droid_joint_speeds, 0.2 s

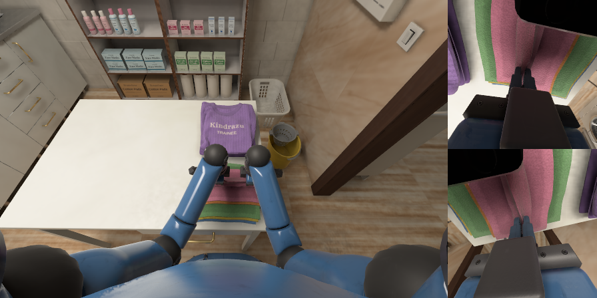R joints -17 4 113 -2 -112 -71, 443 -109 860, 9 -1 -100, 100 -4 9, 7. L joints -29 9 106 -2 -111 -64, 448 22 860, 9 -1 -100, -100 4 -9, 8. Torso joints 667. Base. Head 0 55. Camera 102 0 1582, 57 0 -82, 0 -100 0

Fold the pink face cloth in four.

[0.03, 0.07, -0.20, 0.06, -0.05, 0.00, 0.95, 0.07, 0.08, -0.21, 0.11, -0.05, -0.02, 0.94, 0.000, 0.000, 0.000, 0.00, 0.00, 0.00]
